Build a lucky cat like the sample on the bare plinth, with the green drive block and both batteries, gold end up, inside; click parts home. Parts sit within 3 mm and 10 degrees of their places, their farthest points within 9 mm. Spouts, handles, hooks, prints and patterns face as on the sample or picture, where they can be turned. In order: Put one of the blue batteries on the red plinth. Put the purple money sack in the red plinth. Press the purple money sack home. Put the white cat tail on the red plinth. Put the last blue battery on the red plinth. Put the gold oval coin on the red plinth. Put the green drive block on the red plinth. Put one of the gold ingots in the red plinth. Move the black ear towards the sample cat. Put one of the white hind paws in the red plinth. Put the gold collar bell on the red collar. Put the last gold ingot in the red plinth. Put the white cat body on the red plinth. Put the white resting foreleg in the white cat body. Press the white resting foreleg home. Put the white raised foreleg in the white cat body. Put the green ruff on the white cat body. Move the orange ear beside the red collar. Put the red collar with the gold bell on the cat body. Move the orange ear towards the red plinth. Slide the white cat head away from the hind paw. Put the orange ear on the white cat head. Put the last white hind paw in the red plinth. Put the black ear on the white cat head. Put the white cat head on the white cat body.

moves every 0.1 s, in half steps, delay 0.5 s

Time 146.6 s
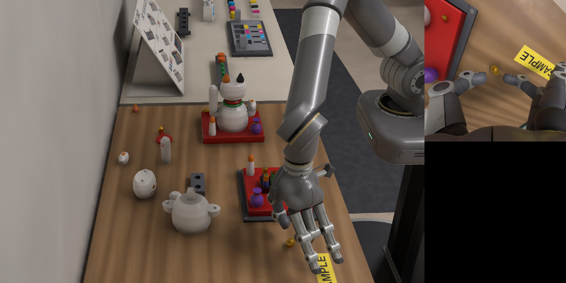C533 R545717489500600499549499413031t500471658i530622660m500526660r470624657e571600571

R500500500
hold
hold
R502516500t500504500i500503497m500496500
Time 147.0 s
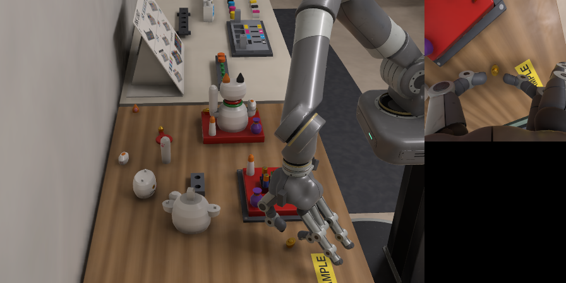C533 R545718489502600499581498442031t500471658i530622659m500526660r470624657e568602573

R502532500500502500500t500502500i500502498m500498500
R502532500t500504499i500499500m500495498r500497502
R500522500t500499500i500503497m500499500r500500499
R500510502t500502499i500503498m500496499r500499500
Rt500502501i500506495m500499502r500503498
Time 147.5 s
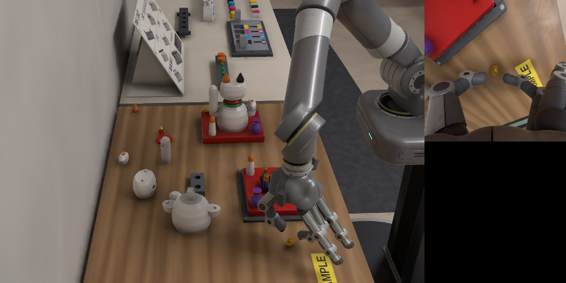C533 R545718489502600499581498442031t500471658i530622659m500526660r470624657e568602573

Rt500501500i500504496m500498500r500501500
Rt500504499i500499501m500494498r500496503
Rt500501500i500501499m500499500r500499500
Rt500503500m500498501r500501499
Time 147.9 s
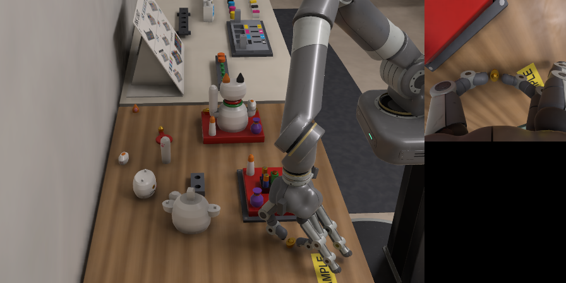C533 R545724489502600499581498441025t500474657i530619662m500522659r470622659e566604571

R500500500t500504501m500497502
hold
Rt500504500m500495500
Rt500504500m500495500
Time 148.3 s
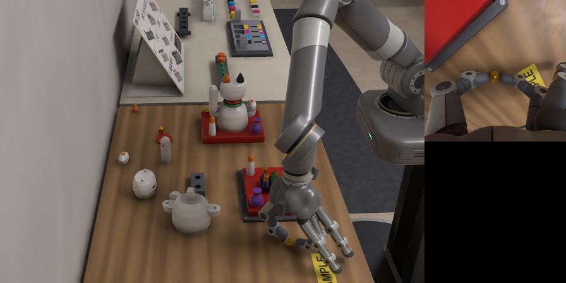C533 R545724489502600499581498441022t500475658i530623658m500520660r470625657e566604571

Rt500501499m500497498r500499501
Rt500502499i500499500m500495497r500495504
R500498500t500503498i500498502m500493496r500493506
R500486500i500497502m500495498r500493506
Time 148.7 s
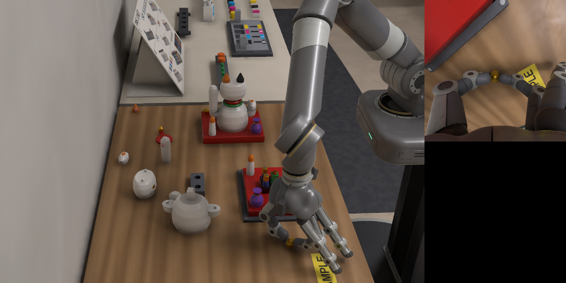C533 R545724489502600499581498441014t500479658i530622659m500516660r470625657e566604571

R501470504500496500500t500504498i500499501r500492506
R507456523500484500500i500499501m500494498
R517450548500468500500t500505498i500499500m500493497r500495504
R525454573500452500500t500505497i500498501m500492496r500493504
